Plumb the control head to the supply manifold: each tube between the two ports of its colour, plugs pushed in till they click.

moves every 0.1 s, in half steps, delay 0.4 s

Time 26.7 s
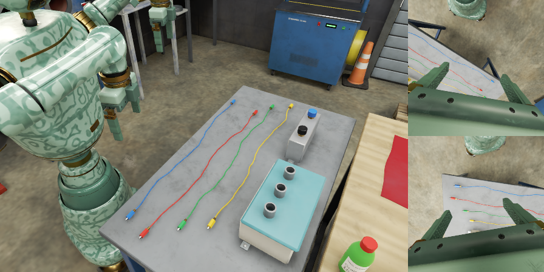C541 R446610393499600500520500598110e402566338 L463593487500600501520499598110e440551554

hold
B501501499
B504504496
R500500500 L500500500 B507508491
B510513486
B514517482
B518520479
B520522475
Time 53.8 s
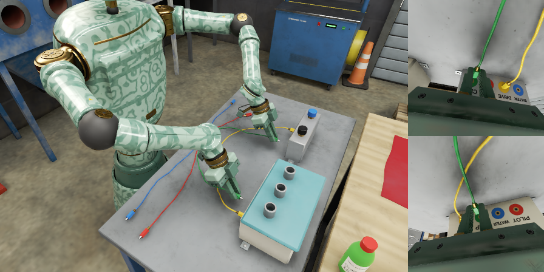C541 R522672378541587472556500583013e439592369 L565672443542587473554499584013e535590522

hold
hold
R509498494 L507500494
R516498490 L516500488
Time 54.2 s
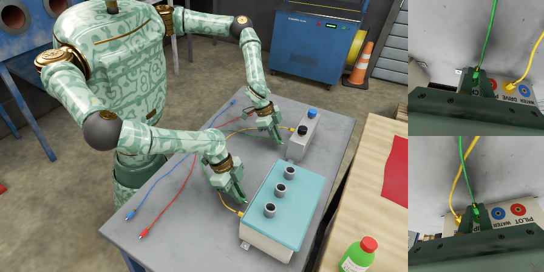C541 R525674376542587473554500584013e440594371 L568673442542586472555500583013e534592521

R518498488 L518500488
R518498488 L518498490
R516498490 L516498490
R516498490 L514498491
R518498488 L516498488
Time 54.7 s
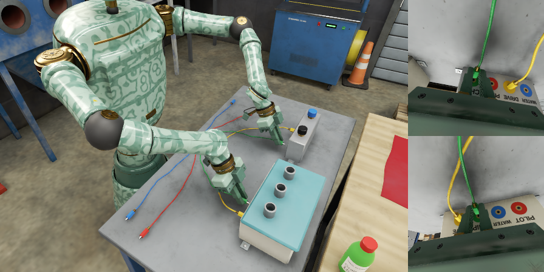C541 R527674375542587473554500584013e441595372 L569673440542587472555500583013e534592519

R523498484 L521500485
R527500484 L523500484
R528500481 L527500484
R527500482 L523500484
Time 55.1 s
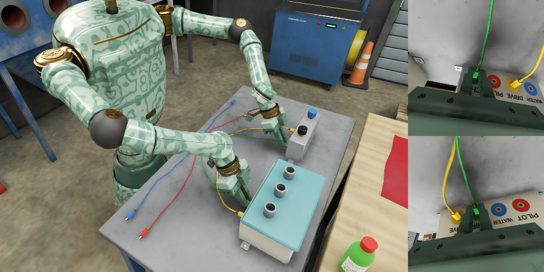C541 R529674373541587473554500584013e443596373 L572673439541587472555500583013e533593517

hold
hold
R512500491 L511500493
R503500497 L502500498
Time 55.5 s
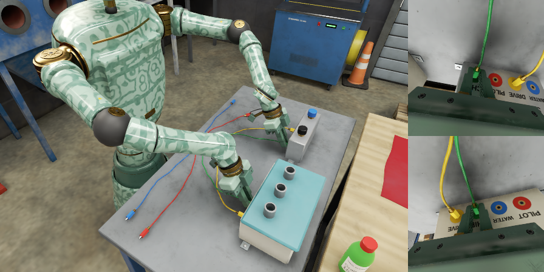C541 R531673372540588474555500584013e445596375 L574673438541587473555500584014e533594514

R500500500 L498500500
R498500502 L497500503
hold
R498498500
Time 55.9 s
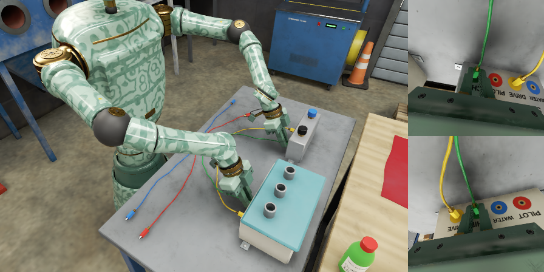C541 R531673372540588473555501584013e445596375 L574673438541587473555500583013e533594515

L496500501
hold
hold
hold
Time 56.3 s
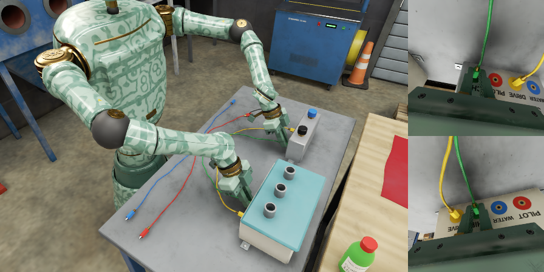C541 R531674372542587473554500584013e444596373 L574673438542586472555500583013e534593516

R497498503500500500514 L495500503502500500514
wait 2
L500498500
R493488504 L497492503
R480466511e481480482 L489478507
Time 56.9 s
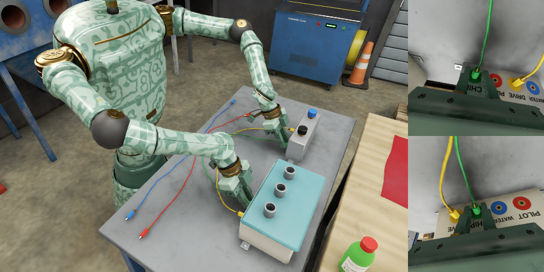C541 R531674372542587473554500584022e443596373 L573674438542586472555500583025e533593516

R465450510500508500500 L483464514500498500500
R452450507500522500500 L476458522500494500500
R442460497500532500500 L474458531500488500500
R434474489500536500500 L474466539500482500500
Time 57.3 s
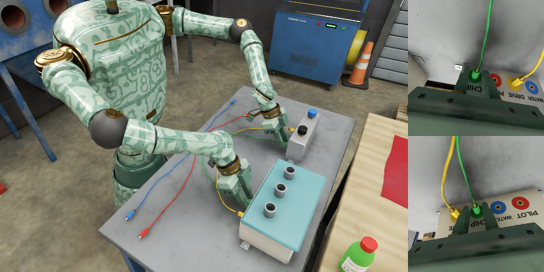C541 R530673373542587473554500584027e443595373 L573673438542586473555499583027e534593516

R430486481500538500500 L473476545500478500500
R427496478500538502500 L472484549500478502500
R427500476502540502500 L475490553500478502500
R427502476500540500500 L478498554500478500500
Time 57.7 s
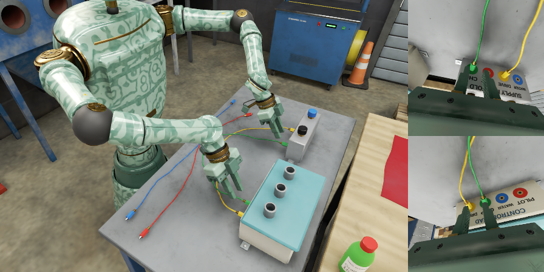C541 R519662374537586466568500574027e437587368 L568664444544586475550499587027e535586522

R428504473500538500500 L478502554500478500500
R429504475500538502500 L478504556500478500500
R427506476500538502500 L478504556502478500500
R429506477500538500500 L480506554502478500500
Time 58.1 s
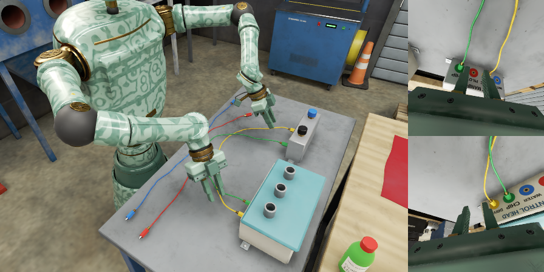C541 R505661370528587458584500555027e431584364 L563661453547587482537500593027e535582529

R427508476500538500500 L478508554500478500500
R429508477500536502500 L478508554500478502500
R429508477500536502500 L478508556500478502500
R429508477500538500500 L478508554500478500500
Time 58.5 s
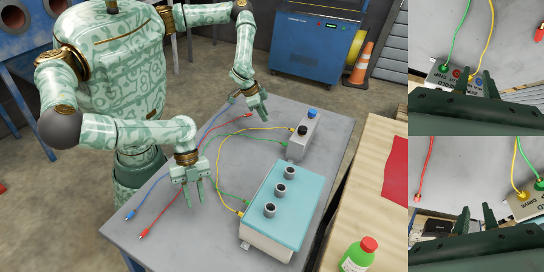C541 R488662364513587452597499526027e424583360 L558662467550586491519500598027e535581535

R430510479500538500500 L478510554502478500500
R430510479500536500500 L478510554502478500500
R434508480500534502500 L479510550500480500500
R443508482500530502500 L481508543500482500500
